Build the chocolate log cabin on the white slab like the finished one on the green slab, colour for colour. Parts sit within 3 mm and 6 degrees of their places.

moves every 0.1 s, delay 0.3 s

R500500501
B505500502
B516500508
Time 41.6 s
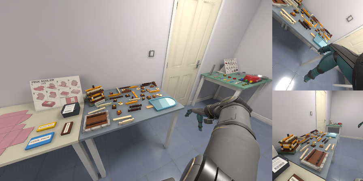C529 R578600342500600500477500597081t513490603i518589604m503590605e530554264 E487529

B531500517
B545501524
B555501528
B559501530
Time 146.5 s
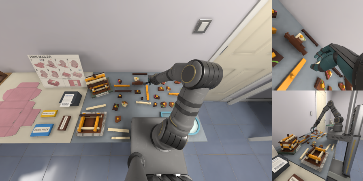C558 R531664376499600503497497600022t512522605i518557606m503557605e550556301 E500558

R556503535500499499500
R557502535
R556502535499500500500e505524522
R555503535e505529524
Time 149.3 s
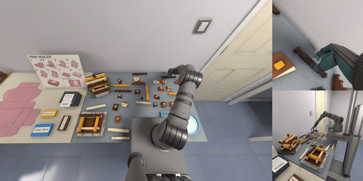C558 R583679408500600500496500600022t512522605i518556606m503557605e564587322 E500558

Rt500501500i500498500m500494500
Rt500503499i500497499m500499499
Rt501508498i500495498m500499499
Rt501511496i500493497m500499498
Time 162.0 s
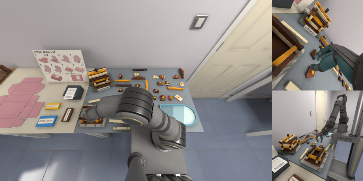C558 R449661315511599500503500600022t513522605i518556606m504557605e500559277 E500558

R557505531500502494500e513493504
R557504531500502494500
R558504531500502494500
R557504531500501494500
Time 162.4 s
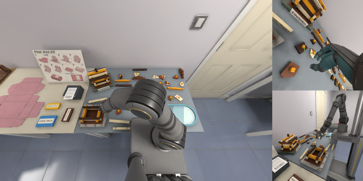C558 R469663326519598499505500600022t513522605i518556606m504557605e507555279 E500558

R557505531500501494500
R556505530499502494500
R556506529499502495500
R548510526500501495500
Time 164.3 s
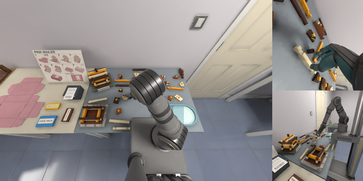C558 R515674350534594497510500600022t513522605i518556606m504557605e508559291 E500558

R505513500
R503516500
R501514501
R501509501
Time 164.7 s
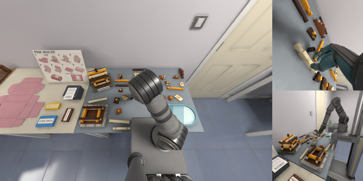C558 R517677350534594497510500600019t513524605i518555606m504555605e507560293 E500558

R501504500
hold
hold
Rt500504500i500496500m500497500
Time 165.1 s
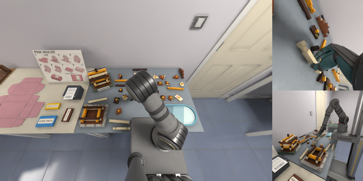C558 R518681350534594497510500600019t513524605i518555606m504555605e504564295 E500558

Rt500506500i500494500m500495500
Rt500506500i500493500m500495500
Rt500506500i500493500m500495500
Rt500504498i499497498m500499499
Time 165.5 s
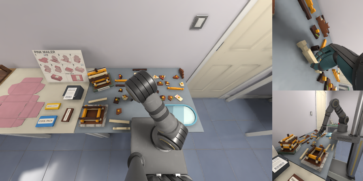C558 R518682350534594497510500600015t513525605i518553606m504553605e504564295 E500558

Rt501509497i499495498m500499499
Rt501511496i499495497m500498498
Ri500493498m500497499
hold
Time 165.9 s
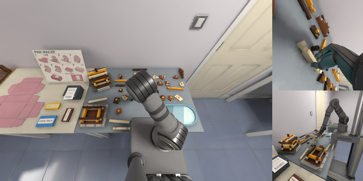C558 R518682350534594497510500600011t513527605i518550606m504551606e504564295 E500558

hold
R500492501
R500484500500499500500
R496471498500497500500
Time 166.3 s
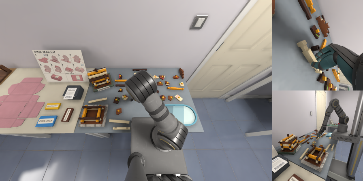C558 R518682350534594497510500600010t513528605i518550606m504551606e504564295 E500558

R490464495500494500500
R478466490500488500500
R467474484500482500500
R460483481500478500500
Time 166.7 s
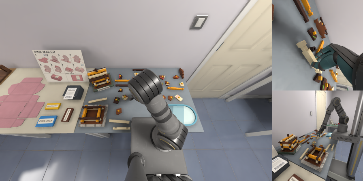C558 R517675350534594498507500600010t513528605i518550606m504551606e507560293 E500558

R458488480500477500500
R458490480500477500500
R458491480500477500500
R458491480500477500500
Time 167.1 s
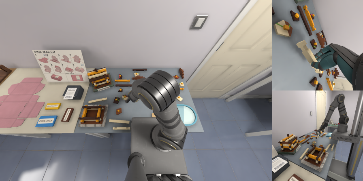C558 R505666345534594505485500599010t513528605i518550606m504551606e514553284 E500558

R458491481500477500500
R458491480499477500500
R458490480499477501500
R458490480500477501500
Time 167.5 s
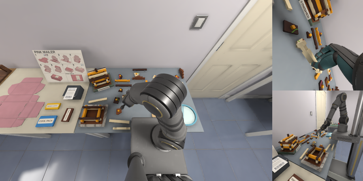C558 R489663338531594515458500591010t513528605i518550606m504551606e516551279 E500558

R458490481500477500500
R458491481500477500500
R458491481499477500500
R459491481500477501500
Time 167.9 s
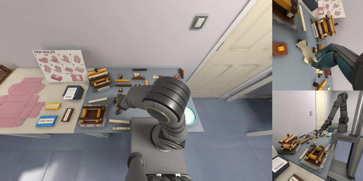C558 R474660330526594523434500575010t513528605i518550606m504551606e517550277 E500558

R459490481500476501500
R459490481500476501500
R459490481499477500500
R459490481499477500500
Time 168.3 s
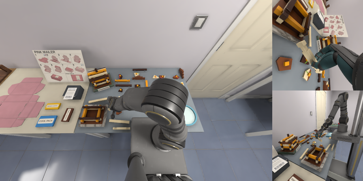C558 R458657324518594529415500553010t513528605i518550606m504551606e516550275 E500558

R459490481500477500500
R459491481500477501500
R461494482500479501500
R470504486500483500500
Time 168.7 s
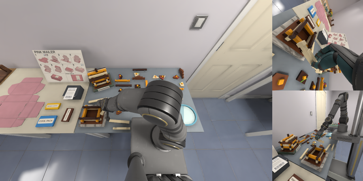C558 R443653317510594533404500527010t513528605i518550606m504551606e514551275 E500558

R479514491500488500500
R489518496
R496514499499497501500
R499509500
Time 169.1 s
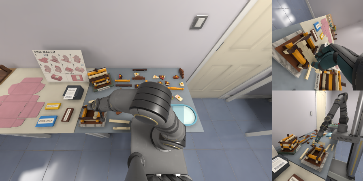C558 R430654311502594535400501502010t513528605i518550606m504551606e509553276 E500558

R501505500
R501502501
hold
R501500501
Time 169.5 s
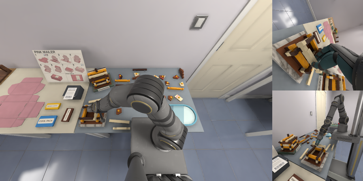C558 R428659310500594534400500498010t513528605i518550606m504551606e507556284 E500558

hold
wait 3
R502502501500501501500
R503504501499501503500
R503507501
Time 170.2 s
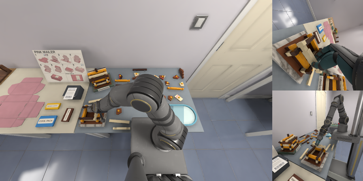C558 R428659310500594534400500498010t513528605i518550606m504551606e507557285 E500558

R502509501
R501510500
R500509500
R501505500
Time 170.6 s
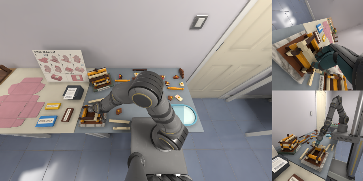C558 R428661310498594534400498499010t513528605i518550606m504551606e507558288 E500558

hold
hold
hold
hold
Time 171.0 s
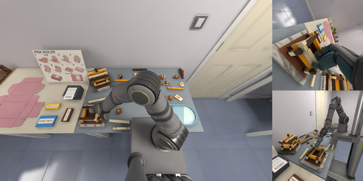C558 R428664310497594534400497499010t513528605i518550606m504551605e506560291 E500558

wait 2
Rt500504499i499496499m500498499
Rt499500500i500499500m500499500
Rt500499500i500501500m500501500
Rt500499500i500502500m500502500
Rt500498500i500503500m500503500
Rt501497500i500503500m500503500
Rt501496500i500506500m500504500
Rt500497500i500504500
Ri500502499
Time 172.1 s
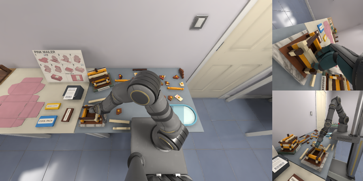C558 R428664310498594534400498499015t512525605i518553606m504553606e506560291 E500558

hold
hold
hold
hold
hold
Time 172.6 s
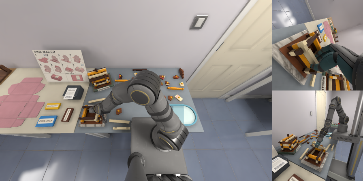C558 R428664310497594534400498499022t513522605i518557605m504557606e506560291 E500558

R501495501
R501488501
R503481499499498500500
R508478496498494500500
R513482493497488500500
R518490491497484500500
R520498491496482499500
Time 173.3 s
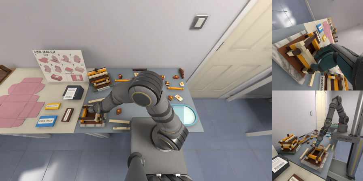C558 R428661310497594533400498499022t513522605i518557605m504557606e508558289 E500558

R521502490496481499500
R520504490496481498500
R520504489496481498500
R520504489496480498500
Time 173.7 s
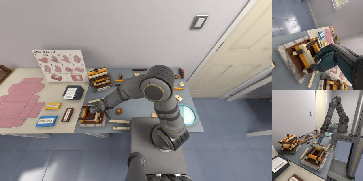C558 R433657306492595529402498482022t513522605i518557605m504557606e517555293 E500558

R520504489496480498500
R520504490496481498500
R520505489496481498500
R520505489496481497500e510507511
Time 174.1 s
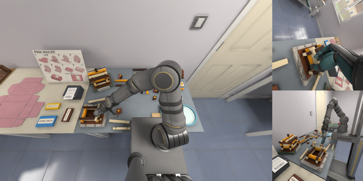C558 R440658302489597522409499459022t513522605i518557605m504557606e525558303 E500558

R520505489496481497500e507506508
R520504489497481497500e505505506
R520504489497481497500
R520504489497481496500
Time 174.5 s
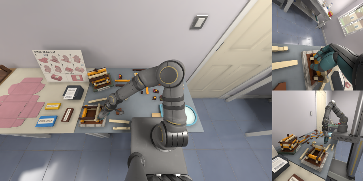C558 R447660298487598515421499438022t513522605i518557605m504557606e531562309 E500558

R519505489498480496500
R519505489498481496500
R519505489498481496500
R519504489498481496500
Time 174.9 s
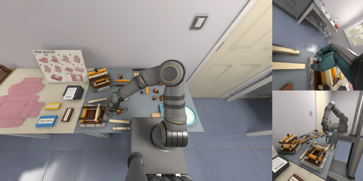C558 R454662294488599508438499422022t513522605i518557605m504557606e532563311 E500558

R519504489499481496500
R519504488499481496500
R520505488499481495500
R519505488499481495500
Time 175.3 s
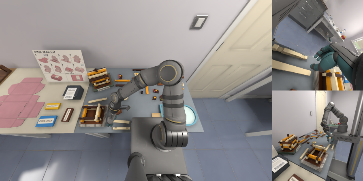C558 R461664289491600503458499409022t513522605i518557605m504557606e532565312 E500558

R519505489499481496500
R517509490500483496500
R514517492500487497500
R509521495500491498500
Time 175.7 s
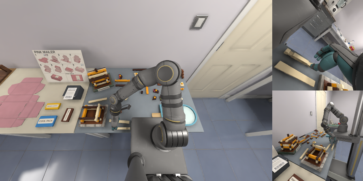C558 R467666285496600501481500402022t513522605i518557605m504557606e529566313 E500558

R504521498
R502515500
R501508500
hold
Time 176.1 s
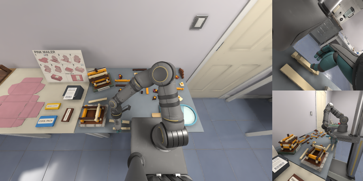C558 R473671282500600500499500400022t513522605i518557605m504557606e526569315 E500558

hold
hold
hold
hold
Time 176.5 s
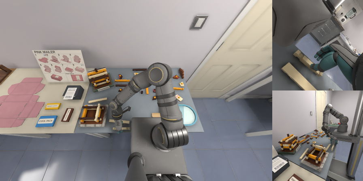C558 R473675281500600500500500400022t513522605i518557605m504557606e524572316 E500558

hold
R501506501
R501512501
R501516500
R501516500500499500500t500504500i500498500m500497500
R501513500t500506500i500496500m500494500
R500509501t500506500i500496500
